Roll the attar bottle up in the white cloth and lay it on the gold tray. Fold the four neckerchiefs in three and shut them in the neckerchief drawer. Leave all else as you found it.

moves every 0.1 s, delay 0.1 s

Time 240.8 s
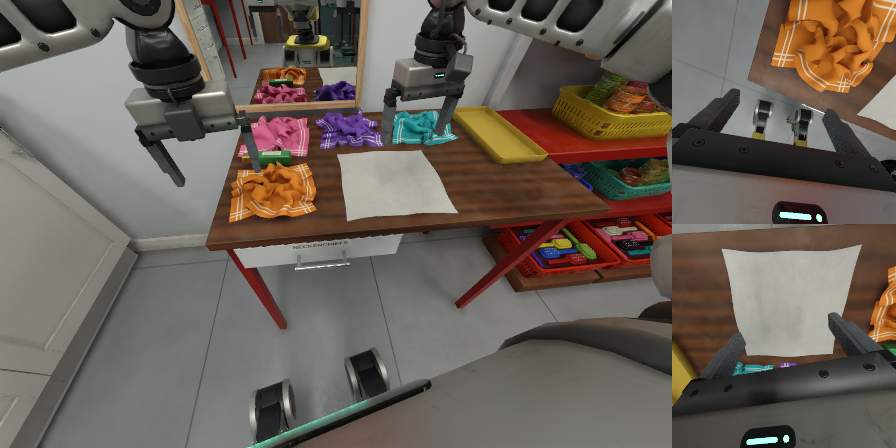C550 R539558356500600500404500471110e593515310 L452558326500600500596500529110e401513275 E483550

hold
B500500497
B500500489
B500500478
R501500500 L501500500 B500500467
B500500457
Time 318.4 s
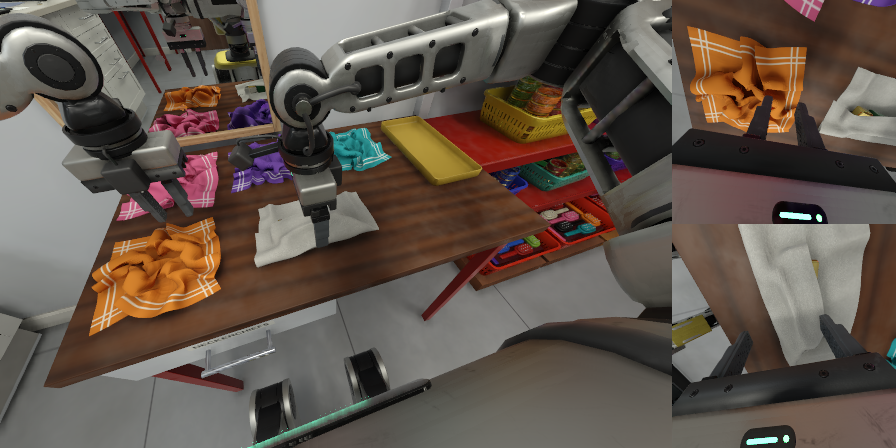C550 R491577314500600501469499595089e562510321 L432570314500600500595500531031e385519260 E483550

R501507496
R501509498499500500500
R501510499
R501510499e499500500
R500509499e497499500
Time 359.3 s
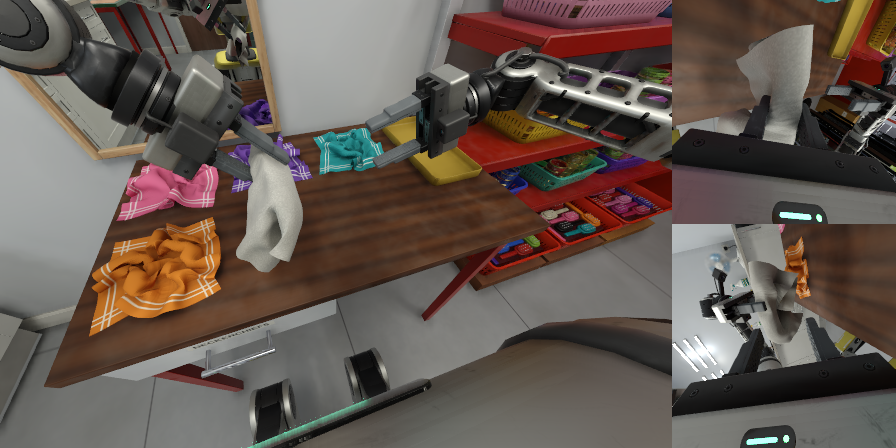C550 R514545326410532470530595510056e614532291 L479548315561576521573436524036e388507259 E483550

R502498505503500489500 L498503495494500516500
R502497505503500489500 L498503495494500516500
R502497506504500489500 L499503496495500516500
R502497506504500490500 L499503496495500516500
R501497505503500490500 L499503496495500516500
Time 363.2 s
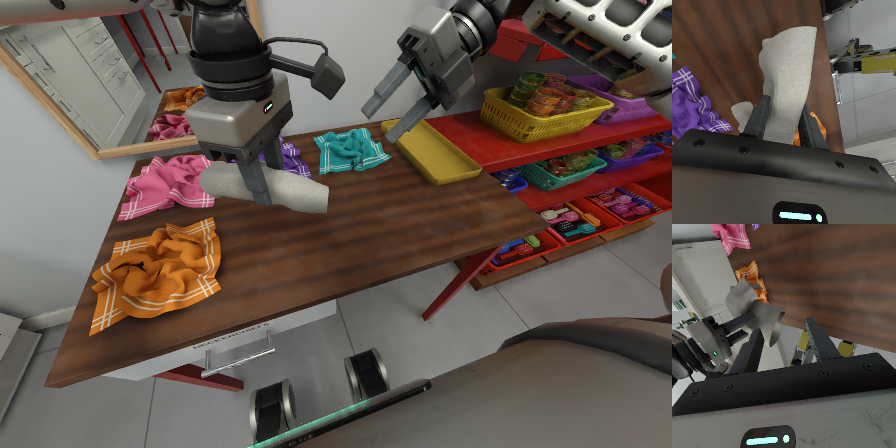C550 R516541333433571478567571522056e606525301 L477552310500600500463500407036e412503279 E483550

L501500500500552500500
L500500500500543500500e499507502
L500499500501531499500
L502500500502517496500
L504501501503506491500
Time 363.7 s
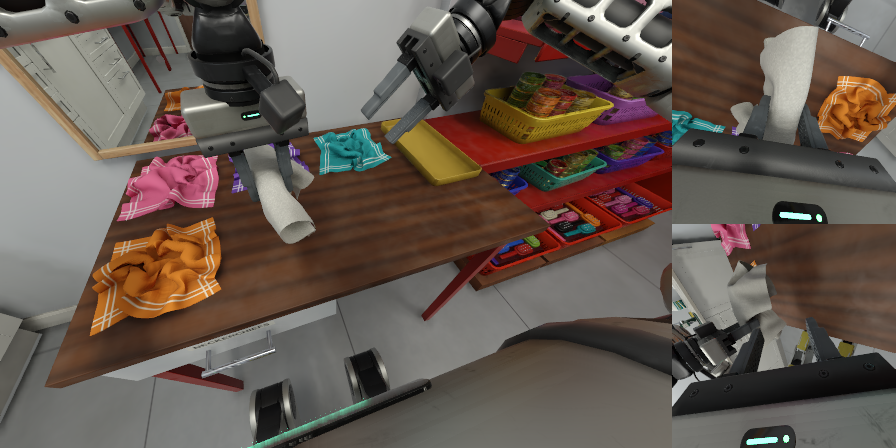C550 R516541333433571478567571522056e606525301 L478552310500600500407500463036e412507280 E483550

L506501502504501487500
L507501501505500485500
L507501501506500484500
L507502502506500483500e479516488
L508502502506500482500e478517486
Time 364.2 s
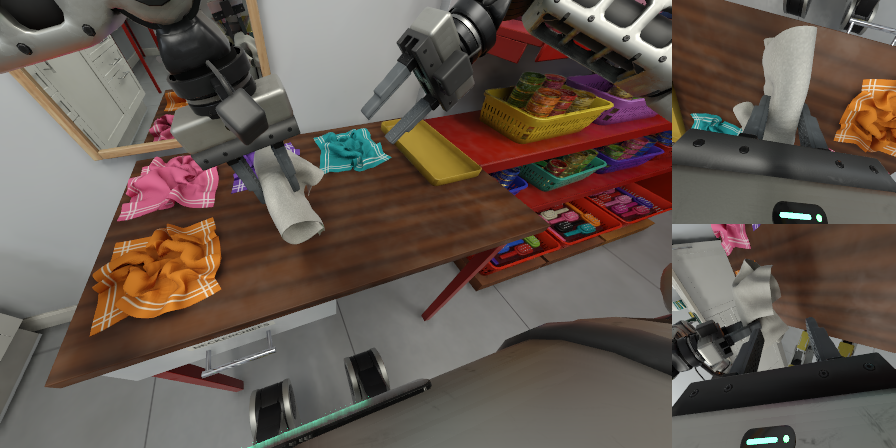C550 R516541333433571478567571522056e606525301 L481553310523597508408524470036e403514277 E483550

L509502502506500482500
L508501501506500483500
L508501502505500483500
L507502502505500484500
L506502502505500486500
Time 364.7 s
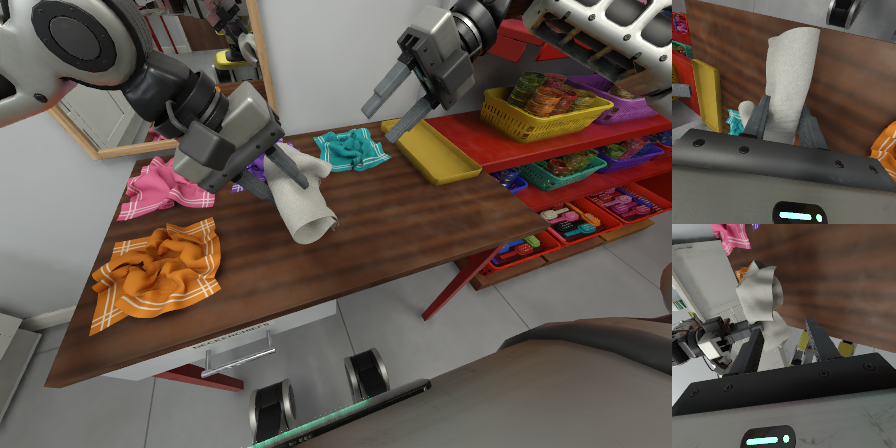C550 R516541333433571478567571522056e606525302 L485554311555582518423558474036e392527269 E483550

L506501500504500488500
L505501501504500490500
L503500501502500494500
L501500500
hold
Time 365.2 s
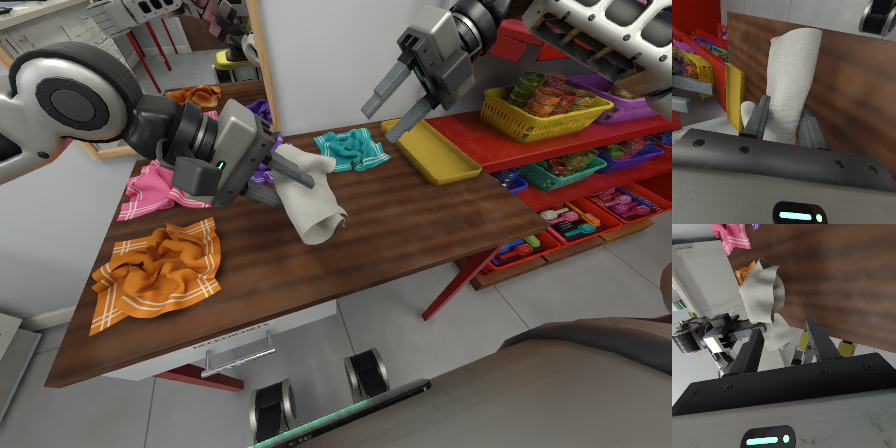C550 R516541333433571478567571522056e606525302 L488555312568570523434572478036e389533265 E483550

hold
hold
hold
hold
hold
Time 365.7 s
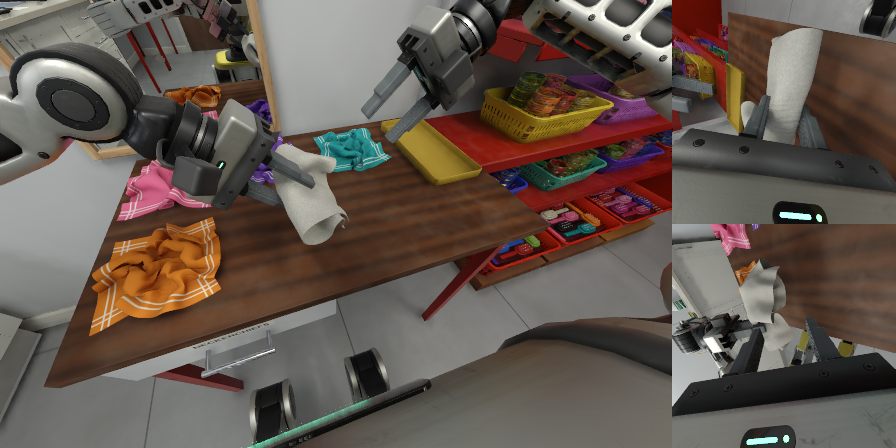C550 R516541333433571478567571522056e606525301 L488555312568570522434572478036e389533265 E483550

hold
R496503497498500505496
R491507494497500510493e506504493
R489509492495500514496
R488509492495500517495
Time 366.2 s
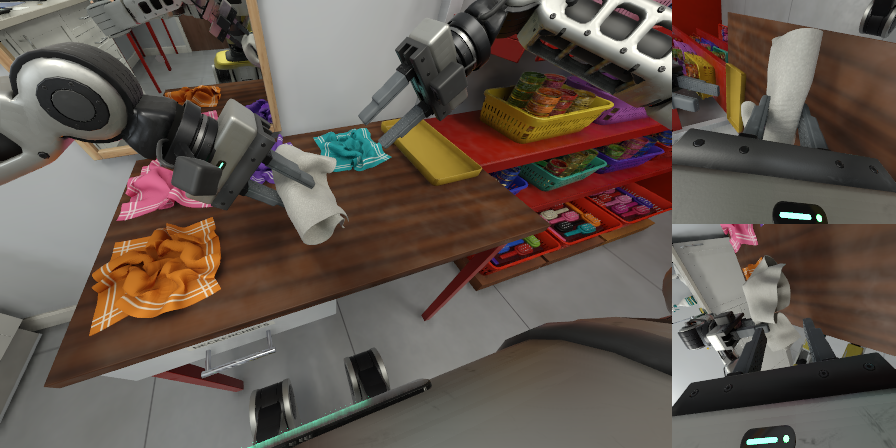C550 R513543331426563476560577520048e607526300 L488555312568570522434571478036e389533265 E483550

R487510492495500517500
R486510492495500515500
R485510492496500512500
R486509493497500508497
R486507493
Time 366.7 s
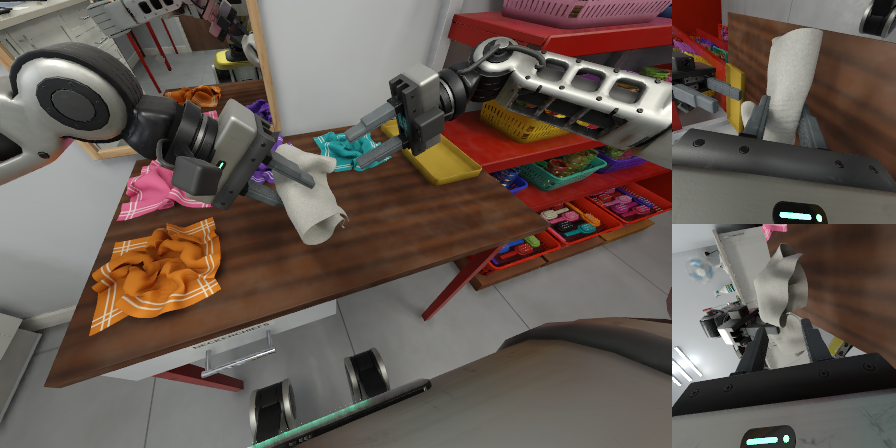C550 R505549327412538471536592512041e609533297 L488555312568570522434571478036e389533265 E483550

R486506494
R486506494500500500500
R486506494
R486505494
R487505495
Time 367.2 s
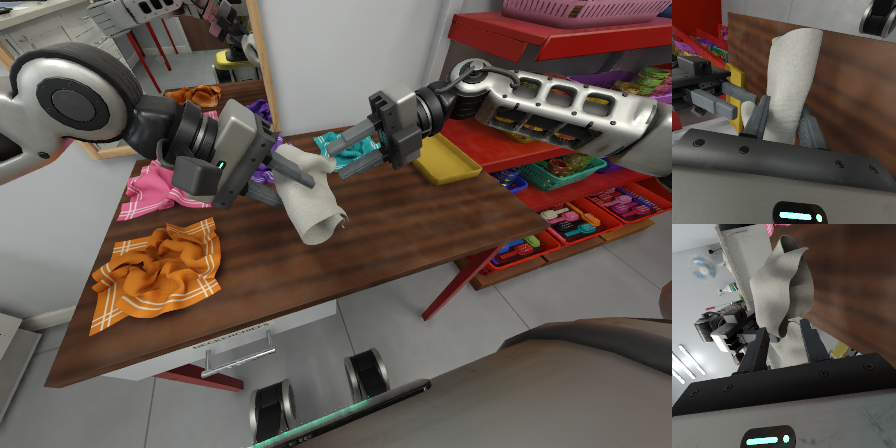C550 R498551324412538471536593512041e607534300 L488555312568570522434571478036e389533265 E483550

R489504496
R491503496
R494502498
hold
hold
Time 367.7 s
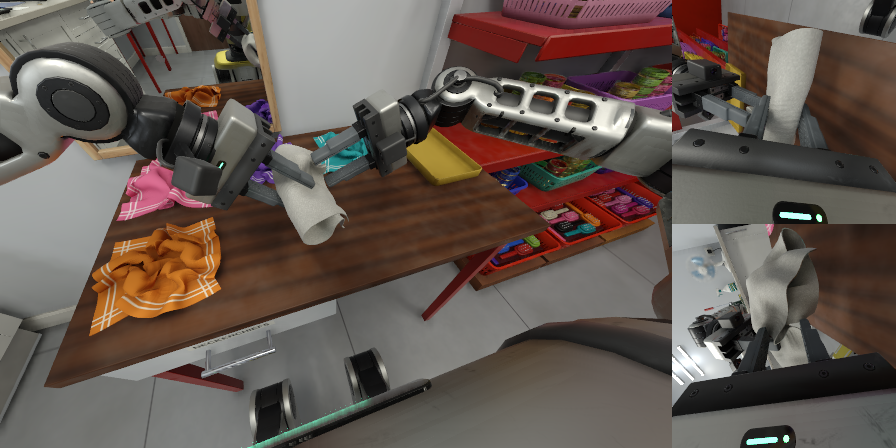C550 R494553322412538471536593512041e605535302 L488555312568570522434571478036e389533265 E483550

hold
hold
R501500500500500500460
hold
R500500500
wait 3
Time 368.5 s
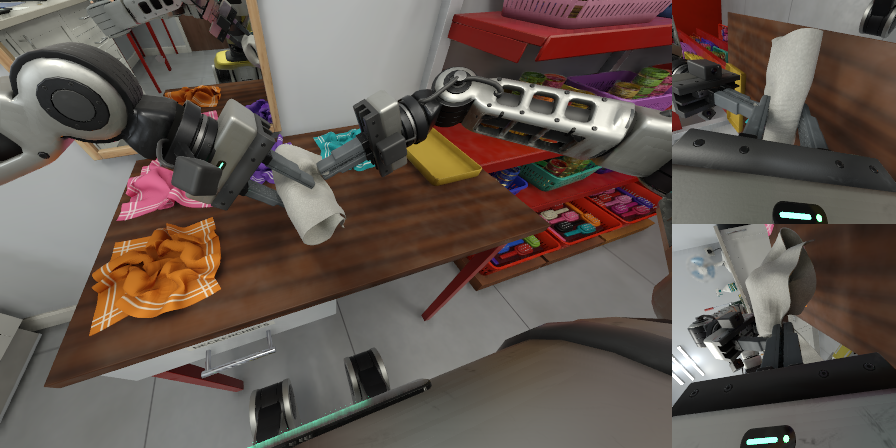C550 R494553322412538471536593512002e605535302 L488555312568570522434571478036e389533265 E483550

hold
hold
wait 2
R506505505 L506505505500500502500
R513510510501500499500 L512510510499500506500
R519514515501500498500 L517514514498500508500
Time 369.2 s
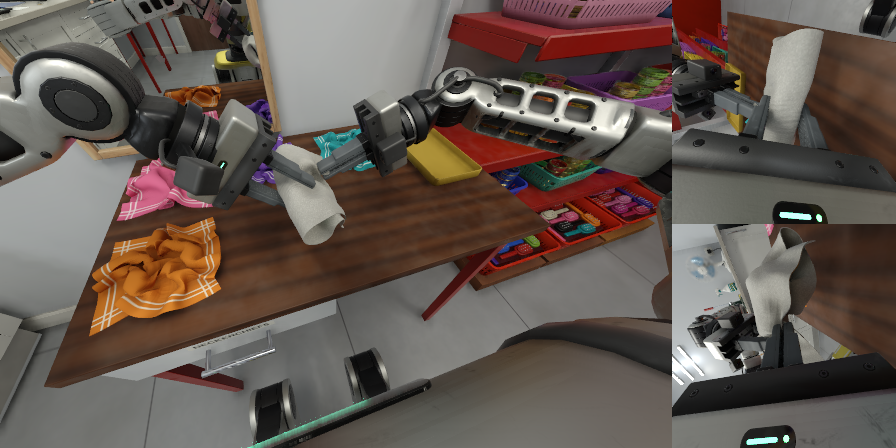C550 R495554323412538471536593512002e605536302 L489556313567571522433571478036e390533266 E483550

R521515516501500497500 L519515515497500509500
R519517515 L518517515497500510500
R517518514501500497500 L515518514497500511500e527490521
R511519512501500497500 L509520512497500511500
R505520510501500497500 L504521510496500512500
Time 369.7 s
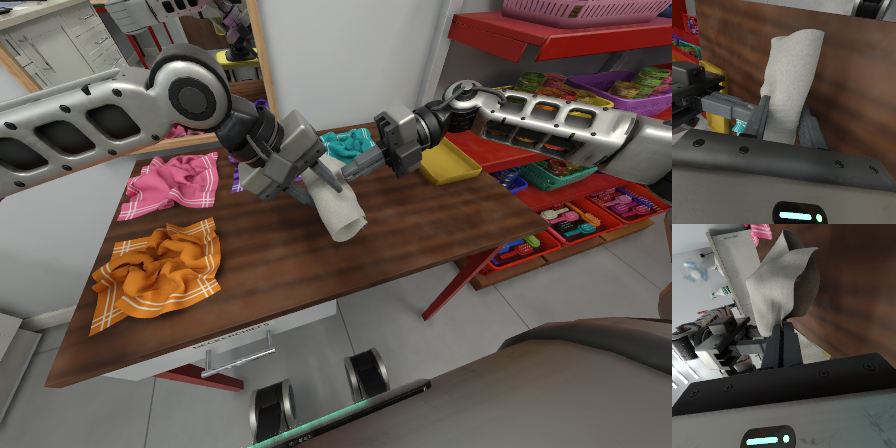C550 R504563331414542471540591513002e607537300 L498565320554582518422557474036e404530279 E483550

R498524507501500496500 L498524507495499514500
R494525505502500495500 L494526505495499515500
R493524503502500496500 L491526502496500514500
R493522502501500496500 L490524501497500512500
R492518499501500496500 L491519499498500508500
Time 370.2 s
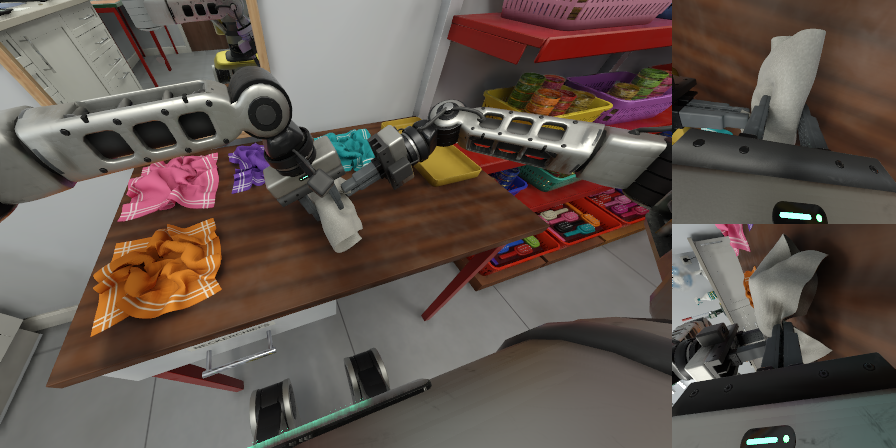C550 R504576334417549472546587516002e603541303 L496580323530595510410531470036e416529285 E483550

R491515497501500497500 L491516497498500505500
R491512497501501498500 L491513497499500504500
R492511497501500498500 L491511497499500503500
R492509497501500498500 L492509497499500502500
R493507498 L493508497499500502500e497498499
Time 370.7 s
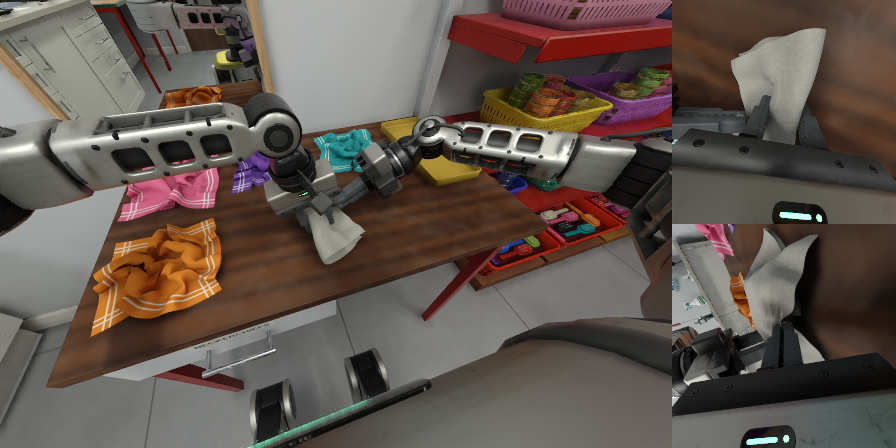C550 R499583333419553473550585517002e600542305 L492587322521597507408523469036e416530285 E483550

R496504499500500499500e498498503 L496504498
L498501500
R500499500
hold
hold
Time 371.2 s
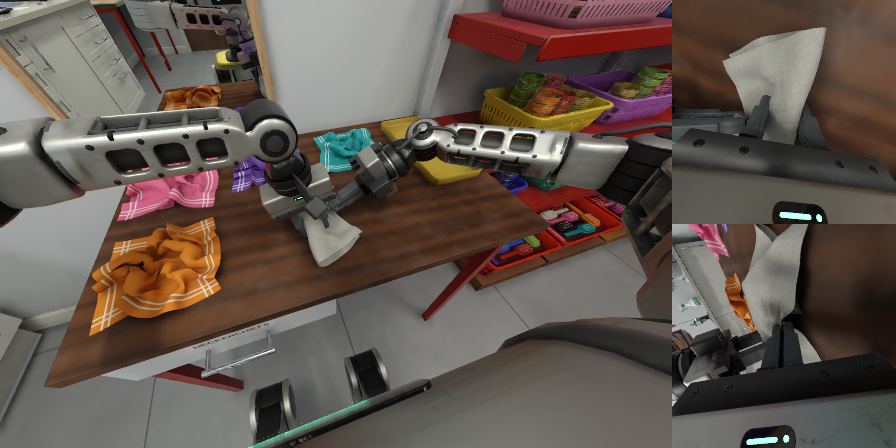C550 R498584333420554473551584517002e599541306 L490588322520598507407521469036e415529285 E483550

hold
L500501500500500500510
hold
hold
hold
hold
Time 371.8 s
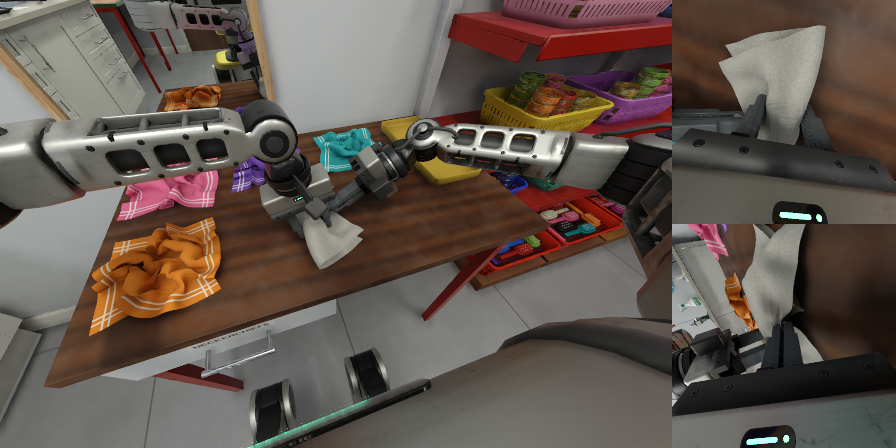C550 R498584333420554473551584517002e599541306 L490588322520598506407521469046e415529285 E483550

hold
L499491500
L497481499
L495475498
L494474498
L491473497500499500500
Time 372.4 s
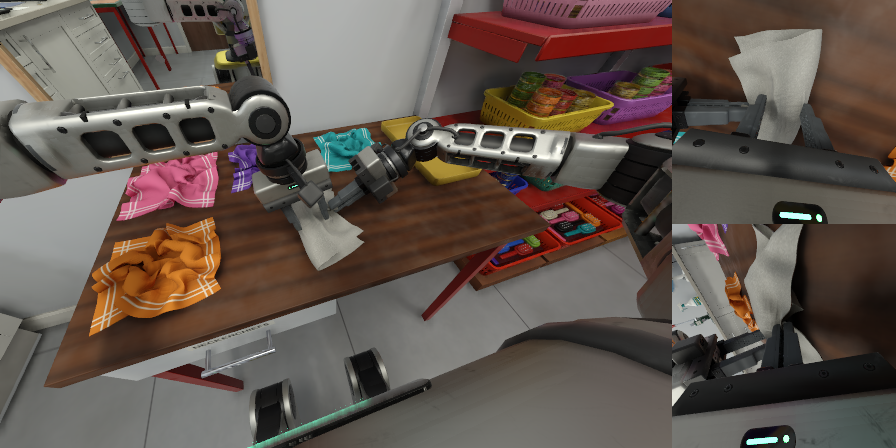C550 R498584333420554473551584517002e599541306 L488580321520598507407521469046e414526284 E483550

L486474495499497501500
L478474493497492501500
L471474490496487501500
L464476488496483502500
L461479487496482503500
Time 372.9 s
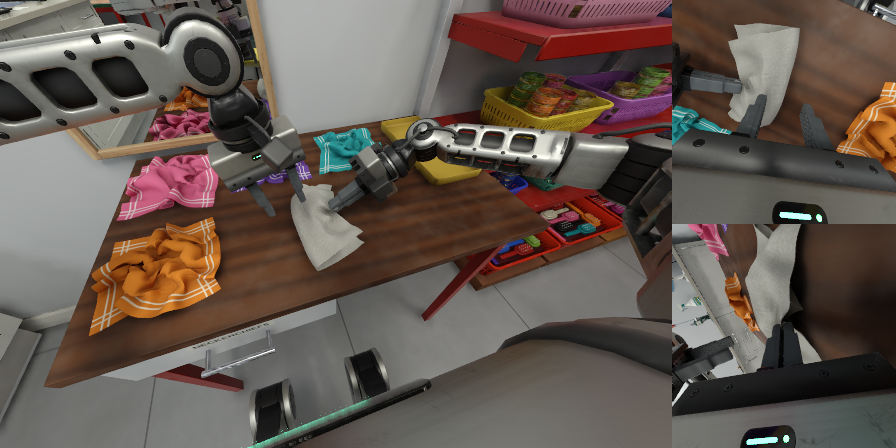C550 R498584333420554473551584517002e599541306 L477566317518598506412518455046e406519280 E483550

L460485487496483503500e475488478
L460490487496484503500e476490477
L458494486496485504500e477493476
L457496486497485504500
L455497487497485504500
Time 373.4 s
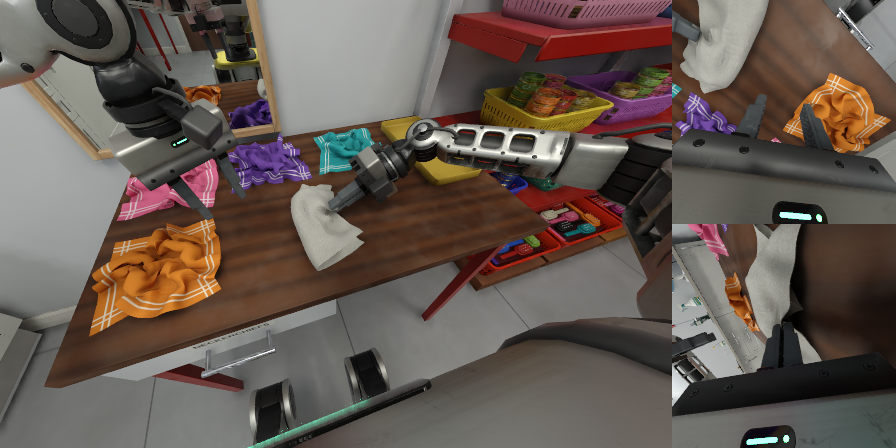C550 R498584333420554473551584517002e599541306 L453560310510599503431509428046e390514265 E483550

L454497487497485504500
L456498487497486505500
L459498487498487505500
L464499490498489504500
L470499492499491503500e491498481
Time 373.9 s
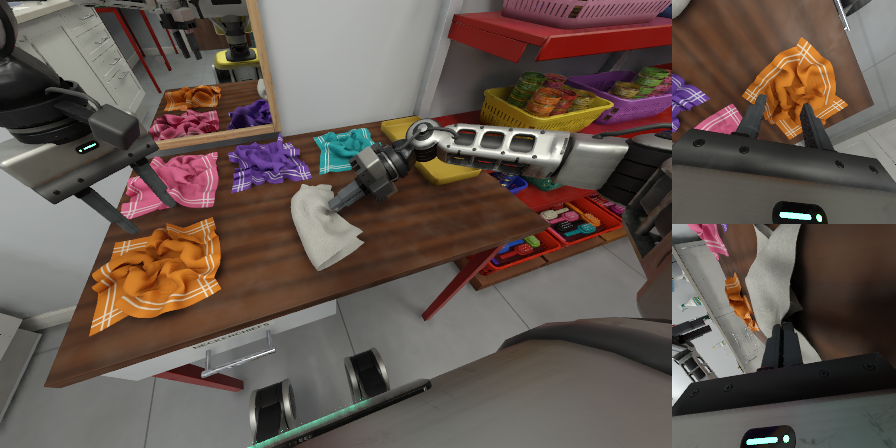C550 R498584333420554473551584517002e599541306 L432559304502600501450502414046e382515253 E483550

L483499495499495502500
hold
L500500500
hold
R500498500500500499500 L499500500
R498490499501500496500 L496500499500502500500
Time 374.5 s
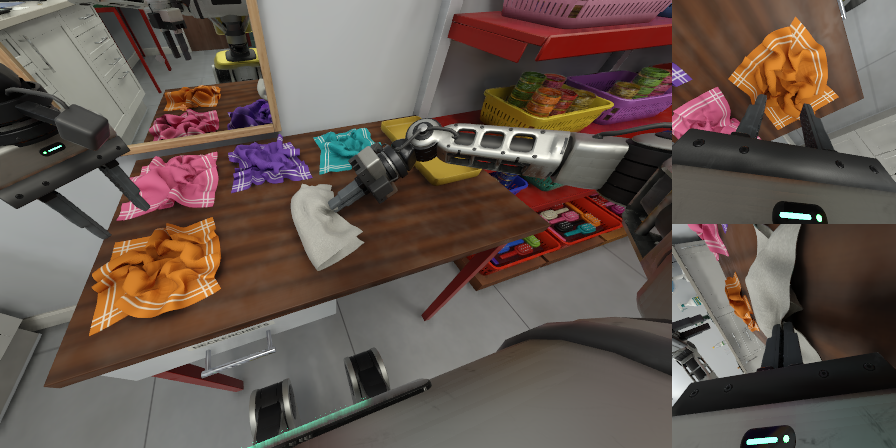C550 R498584333420554473552584517002e599541306 L426558302500600500455500411046e379514248 E483550

R496480498503500493500 L492500497500504500500
R494475497504500490500 L489500496500506500500
R493475496504500489500 L488500496500507500500
R490478495504500488500 L488500496500506500500
R487482494504500486500 L488500496500506500500
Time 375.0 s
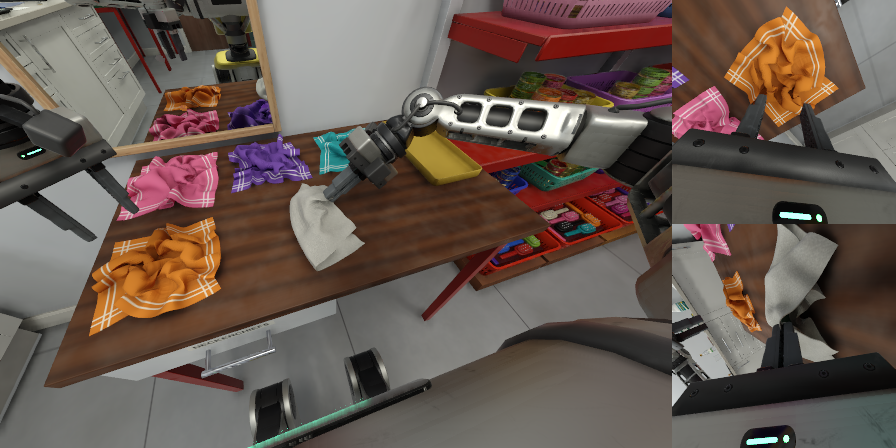C550 R495573331430567477564574522002e596532310 L421558300500600500447500415046e377515244 E483550

R483485493505500485500 L489500496500507500500
R481486491505500484500 L489501496500507500500
R479490490505500484500 L489500496500506500500
R479494491505500484500 L488500497500506500500
R479499491505501484500 L488500497500507500500
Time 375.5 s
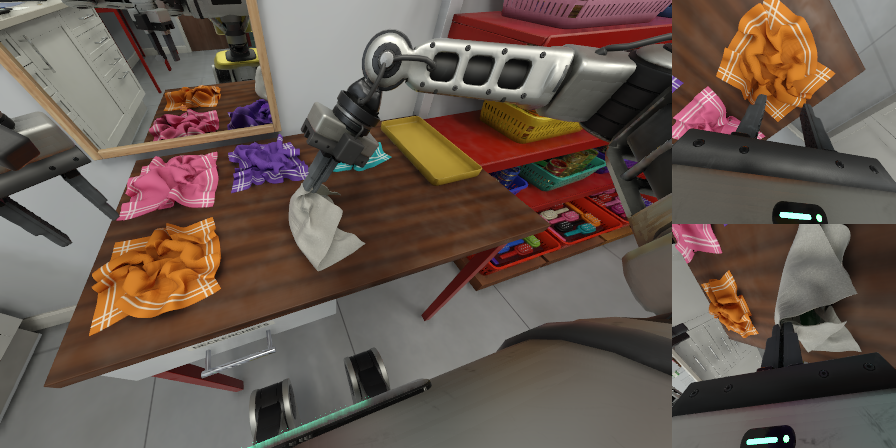C550 R486567327449584483580554527002e584523317 L416558298500600500438500421046e376517240 E483550

R479502491506501484500 L489500496500507500500
R479504491506500484500 L489500496500507500500
R479506491505500485500e453480504 L489500496500507500500
R479508491505500485500e451483501 L490500497500507500500
R479510491505500485500 L491500497500507500500
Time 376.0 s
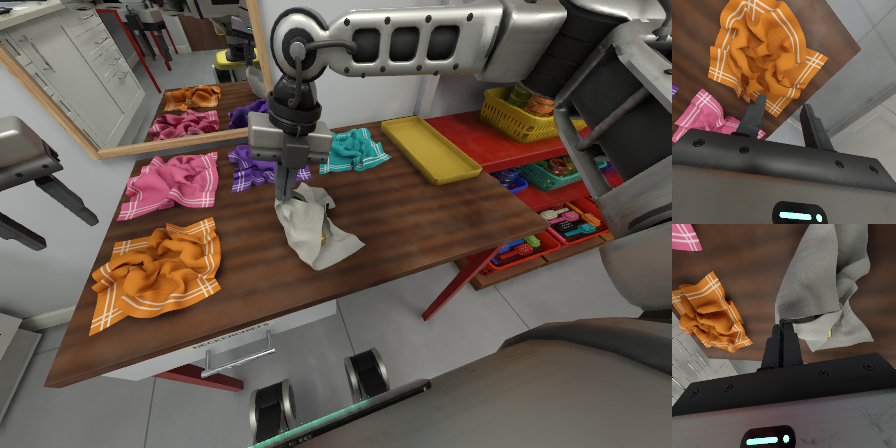C550 R475568323476597492592525530002e560512322 L410558296500600500429500430046e374518235 E483550

R480512492505500486500 L493500498500506500500
R481514492504500488500 L495500499500505500500
R481517493504500489500 L496500499500505500500
R481521493504500488500 L496500499500505500500
R482523493504500489500 L497500499500505500500
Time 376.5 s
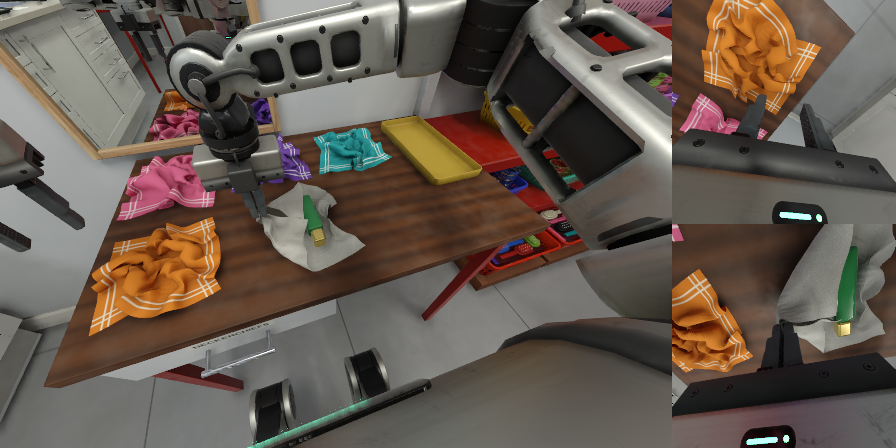C550 R465575318501600500595499531002e536509320 L406558295500600500421500438046e373519233 E483550

R483524493504500490500 L498500499500505500500
R486521495503500491500 L498500499500504500500
R488517495502500493500 L498500499500503500500
R493510497501500496500
hold
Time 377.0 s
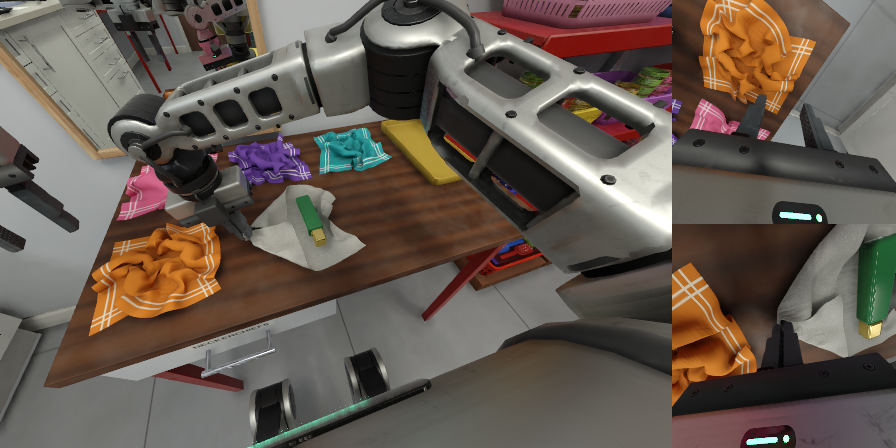C550 R456586315519598506593480531002e516515314 L405558295500600500417500445046e373519232 E483550

R500501500
hold
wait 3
R500501500500500501523
hold
hold
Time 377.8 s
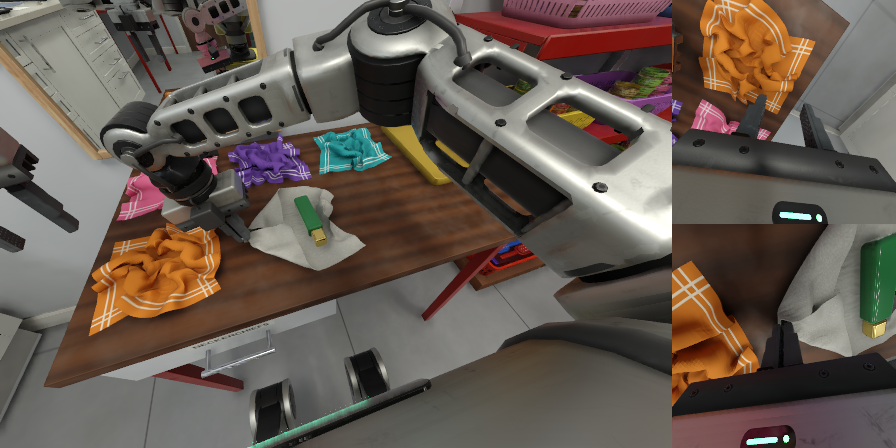C550 R456587315520598507593479530020e515516313 L405558295500600500416500445046e373519232 E483550

hold
hold
hold
R500488500499500502503
R500477500498499505507
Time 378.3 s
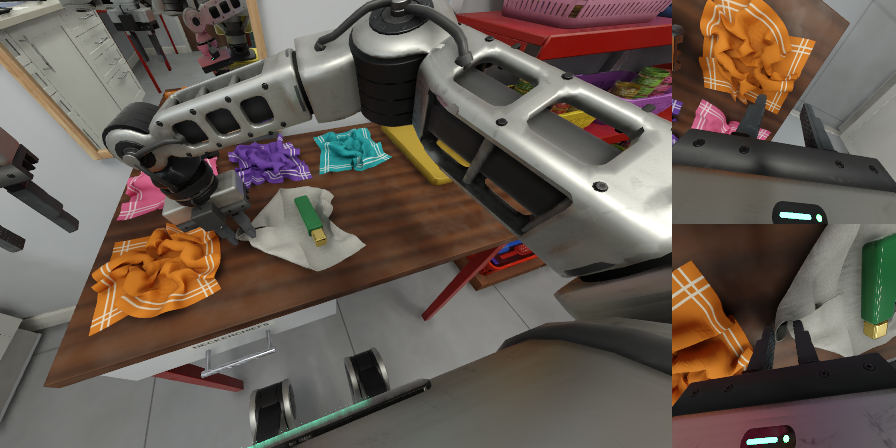C550 R456587315519598506593480531027e515516313 L405558295500600500416500445046e373519232 E483550

R503474501498499507500
R507479503498500507504
R517483509497500507500
R528486514497499508503
R536489517497498507500 L500500500
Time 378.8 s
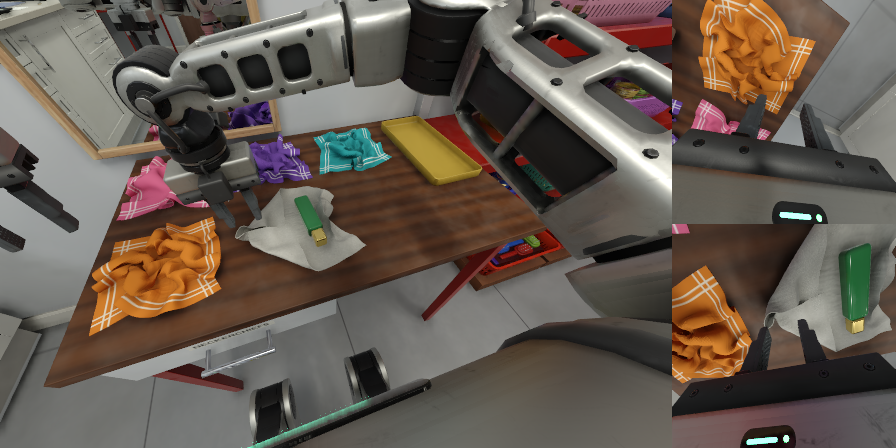C550 R461575318507600502594493532039e526510317 L405558295500600500416500445046e373519232 E483550

R539493518498497505500
R538501517499497503500
R535510515500498501504
R531517512500498500500
R527519510500498499500
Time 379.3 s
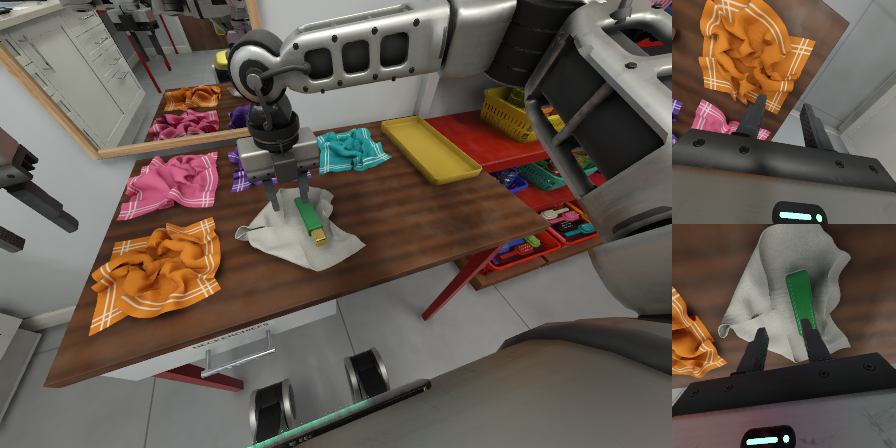C550 R480575326499600500593500536043e550510322 L405558295500600500416500445046e373519232 E483550

R517513506
R506505503
hold
hold
R499504500
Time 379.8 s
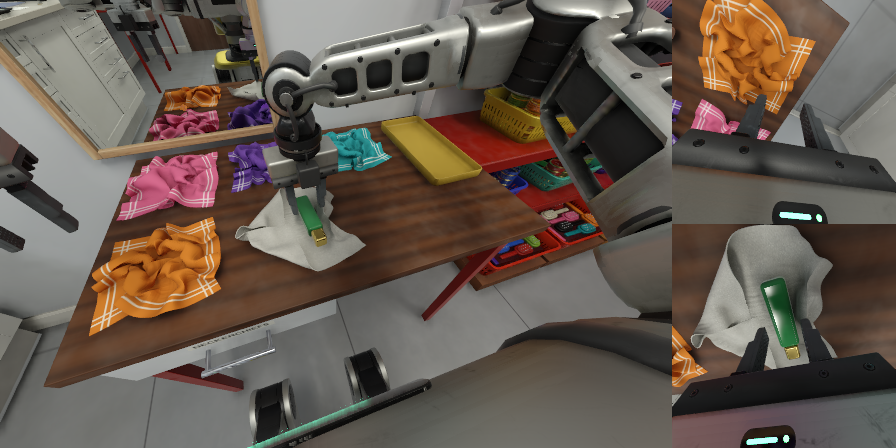C550 R486580328500600500593500538043e557513323 L405558295500600500417500445046e373519232 E483550

R499509500
R500513500
R500514500
R500513499
R499510500
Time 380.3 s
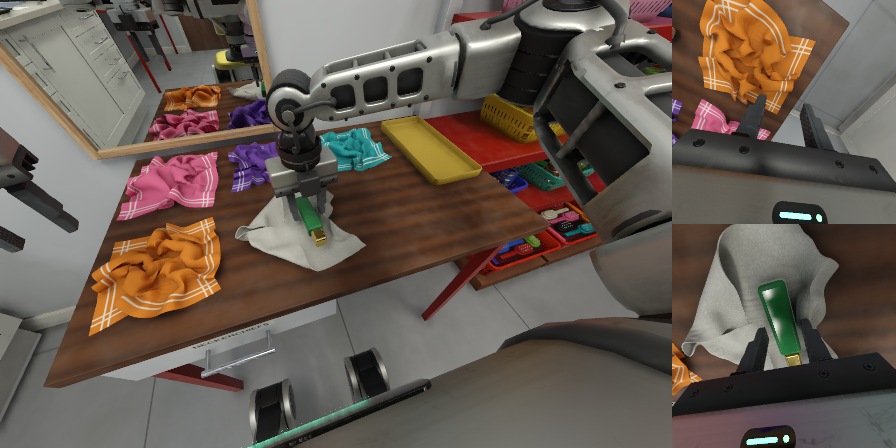C550 R486585328500600500593500538043e556515323 L405558295500600500416500445046e373519232 E483550

R500506500
hold
hold
hold
R500500500500499500497
R500500500500499500497
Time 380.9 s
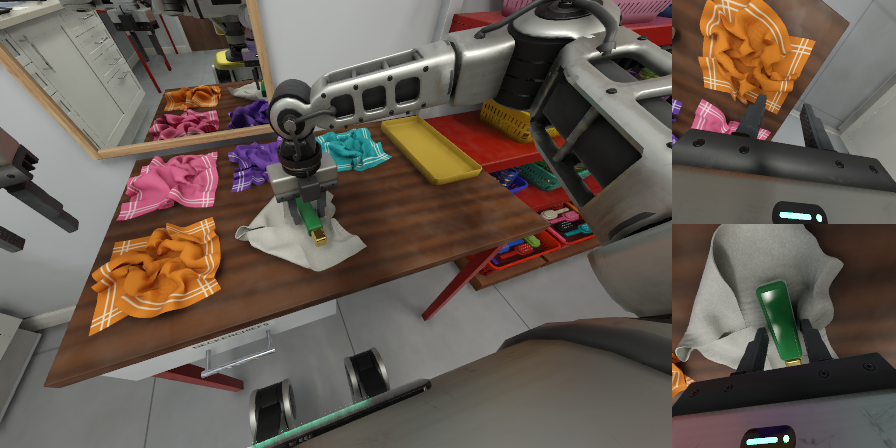C550 R486587328500600500593500538043e556516323 L405558295500600500416500445046e373519232 E483550

R500500500500500500497
hold
R500500500500500500497
hold
R500500500500500500497
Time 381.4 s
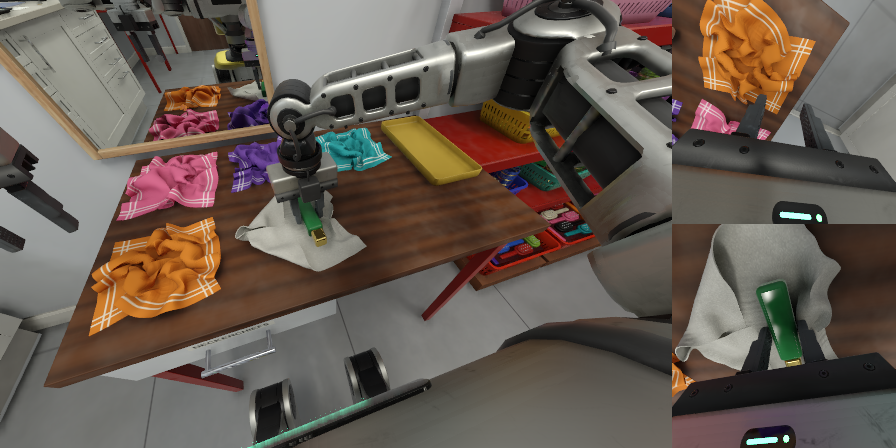C550 R486587328500600500592500538035e556516323 L405558295500600500416500445046e373519232 E483550

hold
R500500500500500500497
hold
R500500500500500500497
R500500500500500500497
R500500500500500500497
R500500500500500500497
R500500500500500500497
R500495500500500500497 L502500501500499500500
R502486500500500500497 L507500503500498500500
R503478500500500501497e506485497 L511500505500496500500
R504474500500500501497e506486497 L513500507500495500500
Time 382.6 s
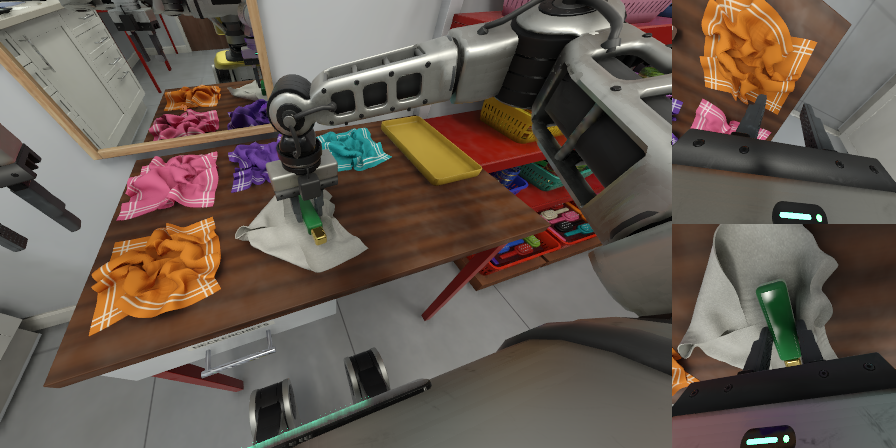C550 R487584328500600500592500538032e557513323 L407558296500600500418500443046e374519234 E483550

R505477500500500500497e507489497 L514500508500495500500
R507484500499499500497e507493498 L514500508500494500500e505494513
R509490501500498500497 L514500508500493500500
R512493502500495500497 L514501508500493500500
R515495502500492500497 L514502508500493500500
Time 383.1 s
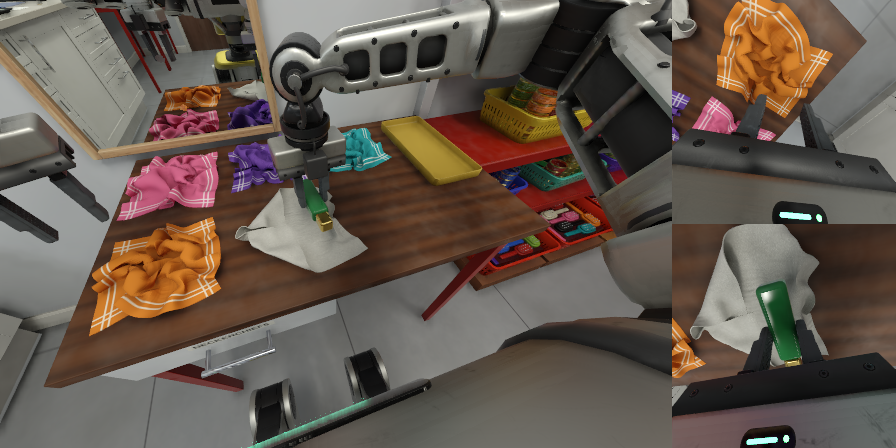C550 R490575329500600500592500540032e562510321 L414558300500600500425500434046e376517241 E483550

R518495503500489500500 L514502508500492500500
R521495503500487500497 L514502509501491500500
R523496504500485499497 L514503509500490500500
R525497504500483499497 L514504509500490500500
R526497505500482500497 L514504509500490500500
